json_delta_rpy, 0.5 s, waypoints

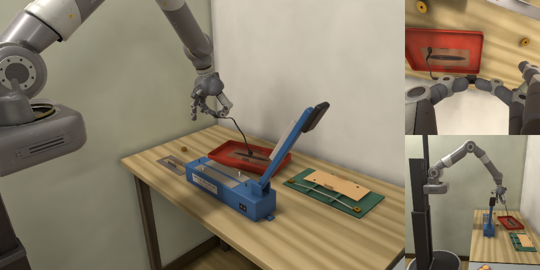R 723 60 186, 26 2 -97, -14 99 -2, 10, tips 0 -19 158, 30 93 177, 0 14 161, -30 94 177. Base. Camera -112 -789 593, 61 69 -38, 72 -68 -8

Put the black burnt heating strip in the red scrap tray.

{"arm": {"position": {"x": 0.6, "y": -2.4, "z": -61.8}, "rotation": {"roll": 2.2, "pitch": 0.4, "yaw": 0.4}, "grip": 0.00, "thumb": {"thumb_x": 0.0, "thumb_y": 7.5, "thumb_z": -4.0}, "index": {"index_x": 0.0, "index_y": 0.1, "index_z": -0.1}, "middle": {"middle_x": 0.0, "middle_y": -11.5, "middle_z": -6.1}, "ring": {"ring_x": 0.0, "ring_y": -0.5, "ring_z": 0.2}}}
